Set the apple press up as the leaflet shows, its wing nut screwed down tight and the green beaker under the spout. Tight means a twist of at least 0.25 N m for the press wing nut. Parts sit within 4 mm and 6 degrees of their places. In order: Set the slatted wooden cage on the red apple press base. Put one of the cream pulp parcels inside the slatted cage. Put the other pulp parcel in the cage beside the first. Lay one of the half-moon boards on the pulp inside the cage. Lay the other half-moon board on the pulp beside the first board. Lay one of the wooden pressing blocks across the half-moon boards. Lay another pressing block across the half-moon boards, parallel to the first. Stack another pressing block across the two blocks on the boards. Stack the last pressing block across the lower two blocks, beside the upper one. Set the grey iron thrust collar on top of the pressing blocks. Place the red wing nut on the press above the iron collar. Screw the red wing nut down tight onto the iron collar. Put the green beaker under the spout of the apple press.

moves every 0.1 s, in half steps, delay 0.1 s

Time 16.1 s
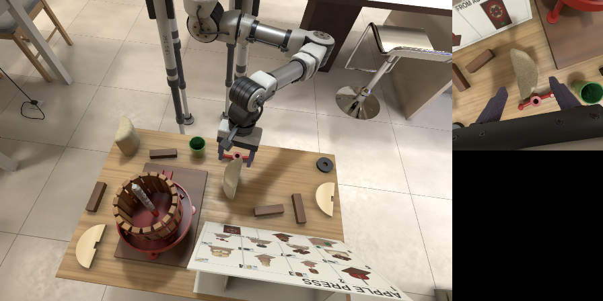C560 R514661333494598479403500524075e574621414

R500534500
R500524500
R500514500
hold
hold
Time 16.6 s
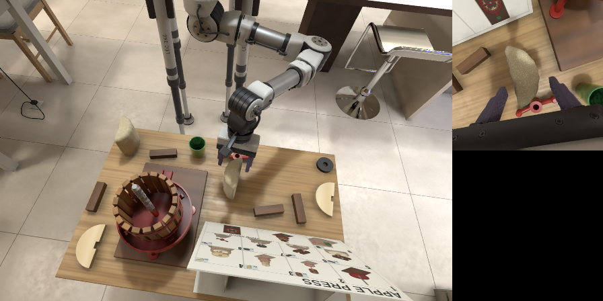C560 R514668333495597478403500523075e574626414

R500498500500500500460
R500498500500500500460
R500500500500500500460
hold
R500500500500500500460
R500500500500500500460
R500500500500500500490
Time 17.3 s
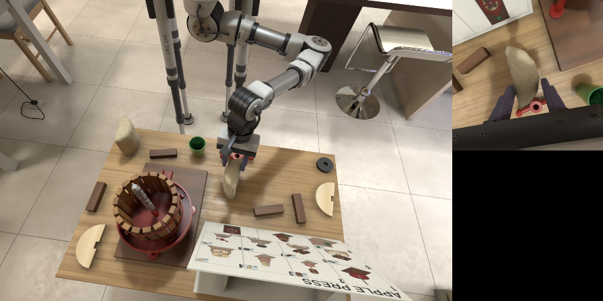C560 R514668333495597478403500523047e574626414

R500500500500500500490
R500496500500500500490
R499476499
R497448500
R494420500499498499500
R490398498
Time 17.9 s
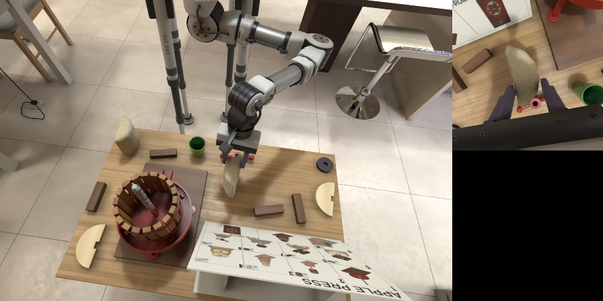C560 R513661333495598479403500523046e574623413

R480390496
R472392496500498500500
R463396493500496500500
R454398491
R445404491497498500500e467412468
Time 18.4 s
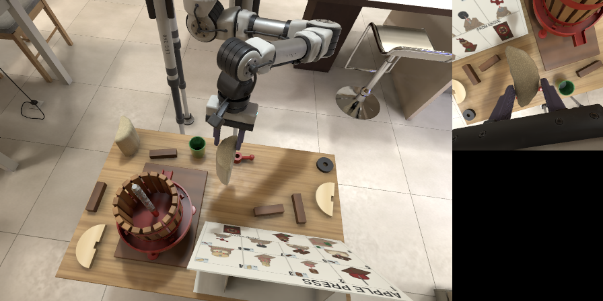C560 R506633332496598479402500521046e570606405

R441408489497496500500e461408470
R434410488e453420462
R428414485499496501500
R423420482499496501500
R419424480497496500500e434456441
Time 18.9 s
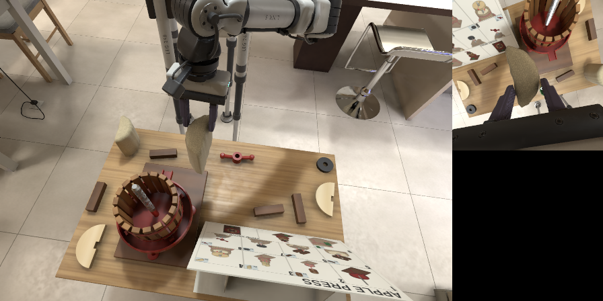C560 R488609329496598479402500518046e559585394

R416430480
R413436477500496500500
R409440473499496501500
R408444468497496500500
R408454460e407472453
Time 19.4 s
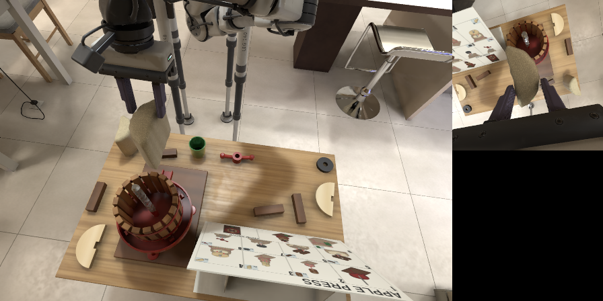C560 R465592322497598479401500515046e538571380

R413466450497498500500e406490449
R430498437499496501500e420506452
R454530428
R490560436499498501500
R516578452497498500500
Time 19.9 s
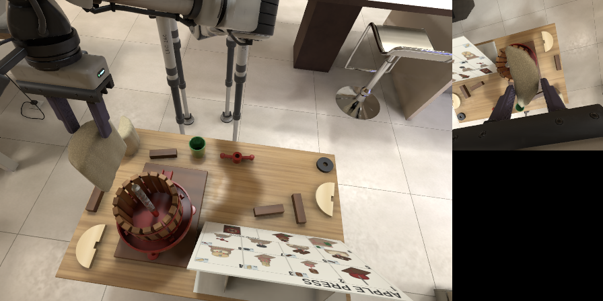C560 R446591307497598479401500512046e516569368

R525578471
R522568485
R514552495
R509534497500498500500
R503516500
